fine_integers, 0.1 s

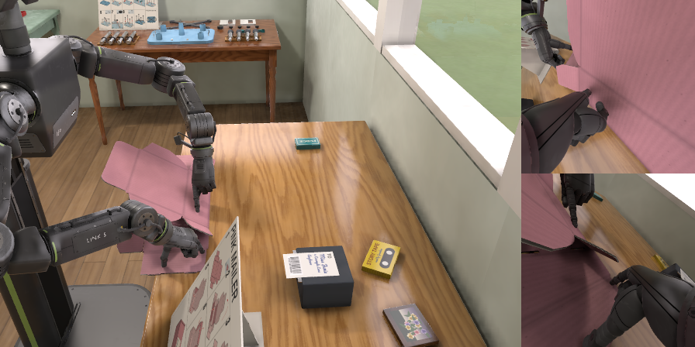R 428 -239 791, -3 6 -100, 89 45 0, 61, tips 13 -12 102, 13 87 104, 5 37 62, -9 34 55, -18 33 50. L 463 22 807, 18 30 -94, 15 93 33, 0, tips 22 -70 73, 10 -127 70, 5 -34 54, -8 -32 49, -20 -31 46. Base. Camera 599 -1100 1567, 2 85 -53, 100 -3 -1
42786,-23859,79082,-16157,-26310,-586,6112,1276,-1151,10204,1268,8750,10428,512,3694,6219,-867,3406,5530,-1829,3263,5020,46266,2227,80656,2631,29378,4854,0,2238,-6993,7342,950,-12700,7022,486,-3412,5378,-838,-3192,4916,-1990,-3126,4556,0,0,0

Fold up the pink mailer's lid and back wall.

42699,-23919,78183,-16223,-26190,-557,4620,1673,-655,10304,1258,7505,10700,511,3693,6209,-870,3413,5512,-1796,3273,5054,46113,2233,79794,2964,29188,5792,0,2296,-7000,7325,2279,-12057,8161,490,-3372,5371,-868,-3174,4968,-1992,-3083,4606,-1,-16,-1
